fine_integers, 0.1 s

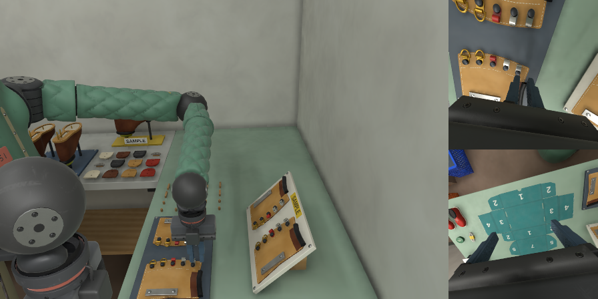R 549 -541 323, 0 0 -100, 0 100 0, 110. L 624 -89 52, 0 0 -100, 100 1 0, 16. Base. Camera 734 -809 707, -3 90 -43, 100 1 -4
54874,-54127,32281,-10,-31391,-29,11000,62424,-8860,5168,-22131,-22254,-57,1566,0,0,0

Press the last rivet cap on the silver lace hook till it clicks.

54713,-54072,32344,-7,-31384,-24,11000,62285,-8812,5358,-22143,-22280,-64,1566,-11,10,4
